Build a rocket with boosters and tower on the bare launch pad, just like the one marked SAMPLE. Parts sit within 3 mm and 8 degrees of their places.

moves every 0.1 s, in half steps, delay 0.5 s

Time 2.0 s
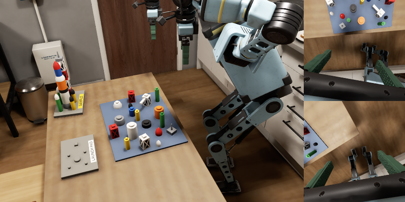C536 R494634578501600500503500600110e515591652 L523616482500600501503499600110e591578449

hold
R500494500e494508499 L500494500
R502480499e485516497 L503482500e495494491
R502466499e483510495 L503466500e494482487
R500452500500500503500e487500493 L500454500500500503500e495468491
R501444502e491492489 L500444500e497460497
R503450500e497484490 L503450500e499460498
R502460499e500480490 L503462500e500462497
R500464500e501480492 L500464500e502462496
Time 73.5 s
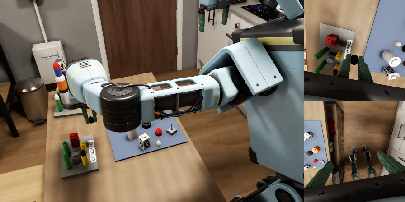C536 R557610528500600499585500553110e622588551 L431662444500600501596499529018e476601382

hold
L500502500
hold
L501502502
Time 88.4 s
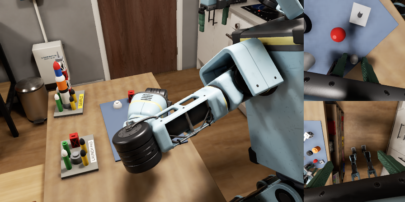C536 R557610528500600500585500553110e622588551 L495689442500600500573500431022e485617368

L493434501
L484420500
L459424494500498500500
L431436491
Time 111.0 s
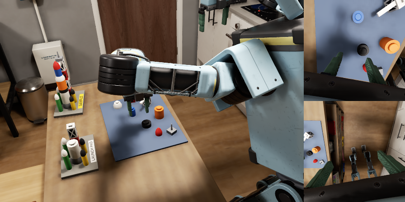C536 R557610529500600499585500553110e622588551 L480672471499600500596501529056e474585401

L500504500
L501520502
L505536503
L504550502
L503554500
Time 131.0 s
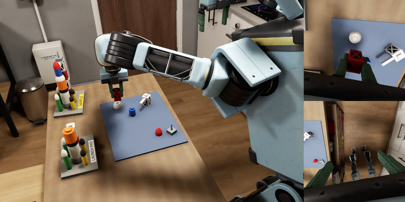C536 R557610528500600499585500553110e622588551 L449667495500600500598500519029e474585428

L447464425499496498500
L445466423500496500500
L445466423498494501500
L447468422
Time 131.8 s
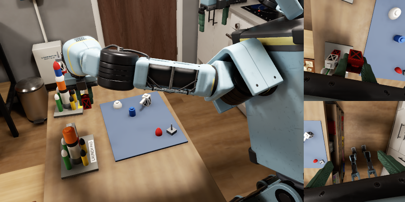C536 R556610528500600499585500553110e622588551 L425651462500600500597500526029e473585403

L491522489498500501500
L499516498
L500506500
hold
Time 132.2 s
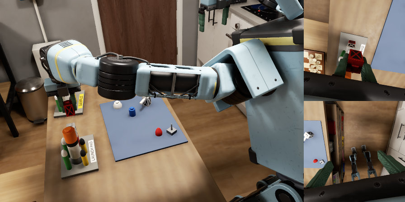C536 R557610528500600499585500553110e622588551 L415649447500600501596499528029e474588397

hold
L504512502
L507522502
L504522502
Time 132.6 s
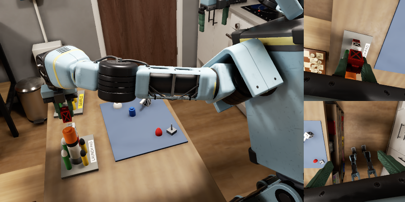C536 R557610528500600499585500553110e622588551 L414652446500600500596500528029e473589397

L500516500
L500514500
L500512500
L500510500
L500508500
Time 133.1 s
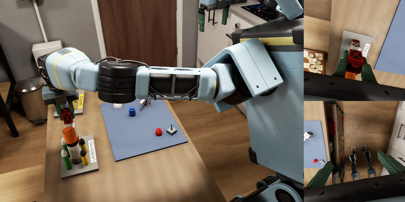C536 R557610528500600499585500553110e622588551 L415655446500600500596500529029e473590397

L500508500
L500508500
hold
hold
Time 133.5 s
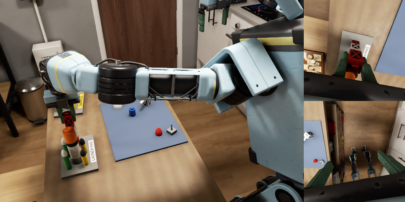C536 R557610528500600500585500553110e622588551 L415658446500600500596500529029e473590397

hold
L500500500
hold
hold
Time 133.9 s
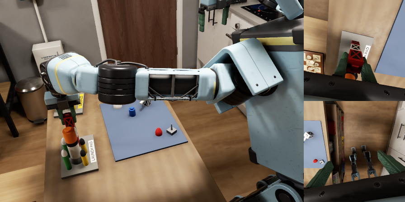C536 R557610528500600500585500553110e622588551 L415659446500600500596500529029e473591397

hold
L500502500500500500511
hold
hold
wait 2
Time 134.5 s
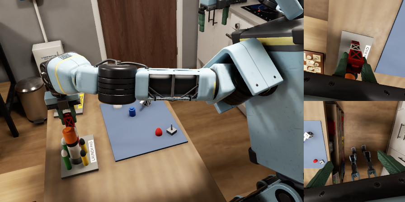C536 R557610528500600499585500553110e622588551 L415659446500600500596500529029e473591397

hold
L499478498
L501454502
L509436514500498500500
L518432532
L531464560
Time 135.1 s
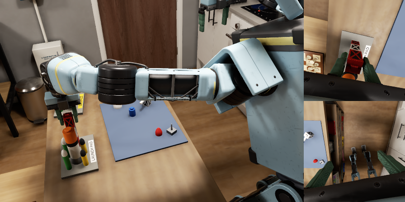C536 R557610528500600500585500553110e622588551 L415660446500600500596500529040e473591397

L543504581500500500516
L548532587
L547540586
L547546583
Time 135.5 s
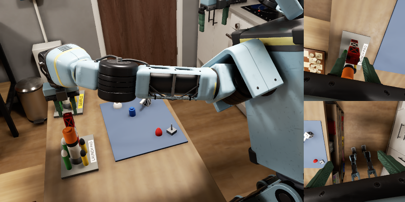C536 R557610528500600500585500553110e622588551 L417647449500600500596500529040e474586398

L546548581502502499500
L544548583
L544546583
L544548583
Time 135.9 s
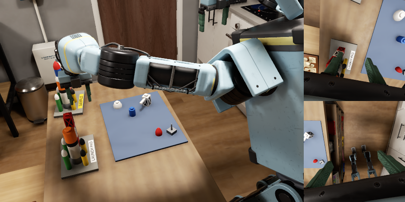C536 R556610528500600500585500553110e622588551 L427651468500600499596500529056e473583408

L546546581
L543544576
L537538568
L529530554
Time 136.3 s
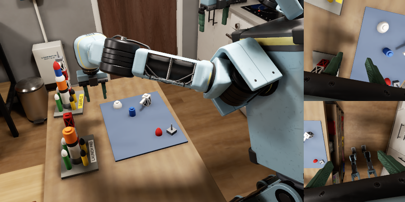C536 R556610528500600500585500553110e622588551 L437662486500600499596500529056e473584423

L519520536501500502500
L510510518
hold
hold
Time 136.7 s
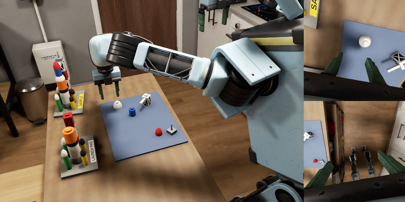C536 R557610528500600500585500553110e622588551 L447672503500600499596500529056e476588438

hold
L501526502
L501550504
L500558503
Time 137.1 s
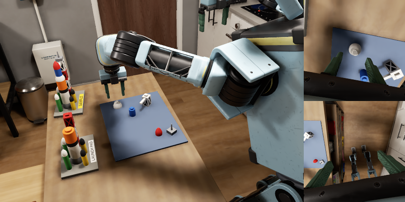C536 R557610528500600500585500553110e622588551 L449674508500600500596500529056e477590443

L498550501
L500538500
L502524499
L500512500
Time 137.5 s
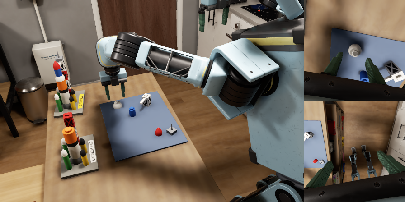C536 R557610528500600499585500553110e622588551 L449680508500600500596500529056e477593444

hold
hold
hold
L500500500500500500460
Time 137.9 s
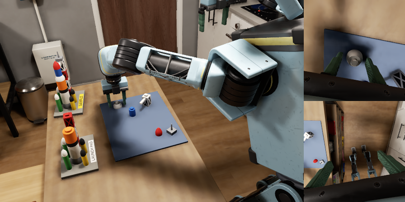C536 R557610528500600500585500553110e622588551 L449689508500600500596500529056e477598446

L500500500500500500460
L500500500500500500460
L502500499500500500490
L500488500500500500490
L499470498500500500490
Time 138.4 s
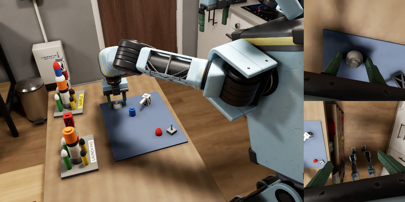C536 R557610528500600500585500553110e622588551 L449689508500600500596500529054e477598447

L496450488
L489434468
L480432444
L475438428
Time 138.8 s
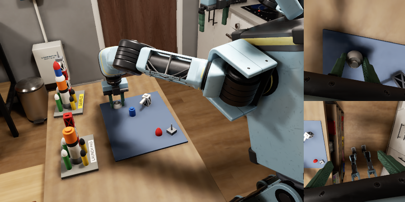C536 R557610528500600499585500553110e622588551 L449689508500600500596500529039e477598446

L472446417
L469452414499500498500
L469454412
L469454412
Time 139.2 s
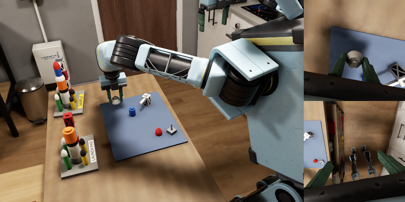C536 R557610529500600499585500553110e622588551 L447677503499600500596501529039e475589437

L469456412
L469456412
L469456412
L469456412
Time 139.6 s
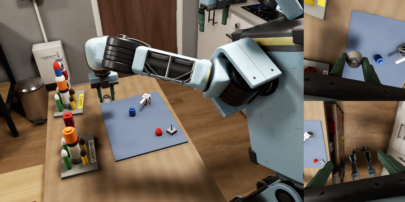C536 R557610528500600499585500553110e622588551 L441665485500600500596500529039e473584417

L469458412
L469458412497498500500
L468458410
L467460408
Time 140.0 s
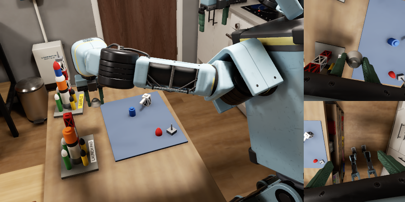C536 R557610528500600499585500553110e622588551 L434655465500600501596500529039e474585399

L471472413
L475490425
L481506445
L489520473
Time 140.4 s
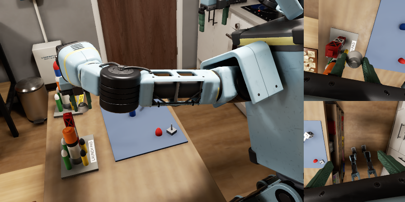C536 R557610528500600499585500553110e622588551 L428646446500600501596500529039e477592384

L495520491
hold
hold
hold
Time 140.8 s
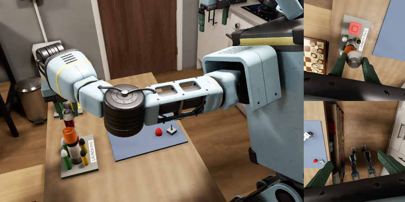C536 R557610528500600499585500553110e622588551 L422642428500600501596500529039e478601377

L500510500
L498518501
L498520501
L500514500
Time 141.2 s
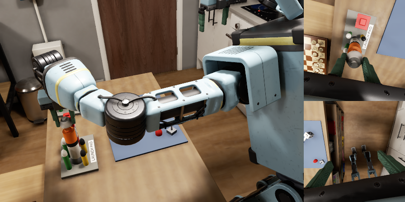C536 R557610528500600499585500553110e622588551 L421645426500600500596500529039e479603377

L500512500
L500510500
L500510500
L500510500
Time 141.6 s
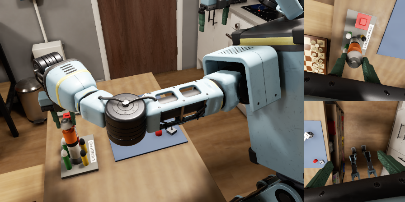C536 R557610528500600500585500553110e622588551 L421647426500600500596500529039e479603377

L500510500
L500508500
hold
hold
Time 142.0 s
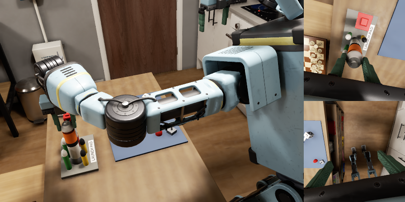C536 R557610528500600500585500553110e622588551 L421650426500600500596500529039e479604377

L500502500500500500511
hold
hold
hold
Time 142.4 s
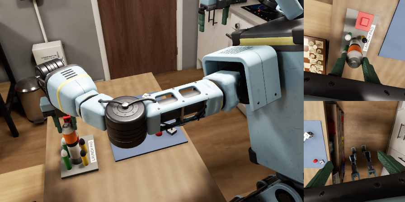C536 R557610528500600500585500553110e622588551 L421651426500600500596500529039e479605376

hold
hold
L500478500
L503456503500502500500
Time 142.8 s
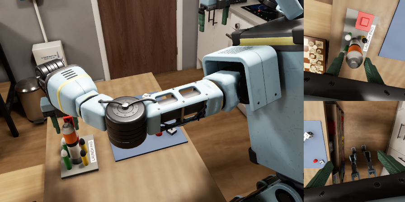C536 R557610528500600499585500553110e622588551 L421652426500600500596500529050e479605376

L514442520500506500500
L529444539499510498500
L542468558500514500500
L554502572500518500500
L557522580502520499500
L557530580502520499496e491474528
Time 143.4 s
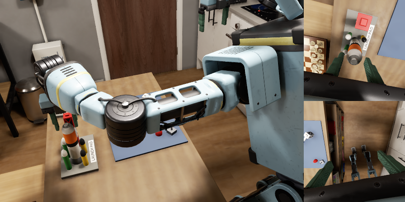C536 R556610528500600500585500553110e622588551 L421646427500600500596500528050e478602377

L559534579500520500500e491474533
L559536579502520499500
L557534580502520499500
L559534579502520499500
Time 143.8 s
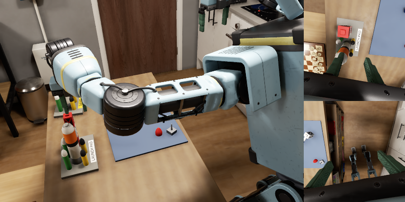C536 R557610528500600500585500553110e622588551 L431641441499600500599501516050e478594381

L557534577502520499500
L556536578502520499500
L557536580502520499500
L557534580503522500500
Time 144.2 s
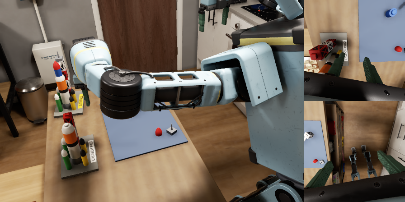C536 R557610528500600500585500553110e622588551 L444648458500600500600500501046e476587390

L557534577503522500500
L557534580500520500500
L557534580500520500500
L556534578502520499500
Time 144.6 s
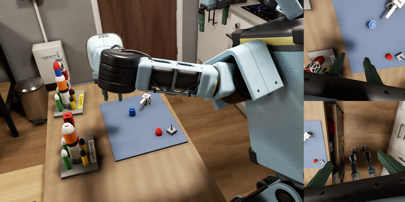C536 R557610528500600500585500553110e622588551 L457656475500600499599500486046e474580406

L551530572503518500500
L548528562503516500500
L536522548502512499500
L524514532500508500500e504516530
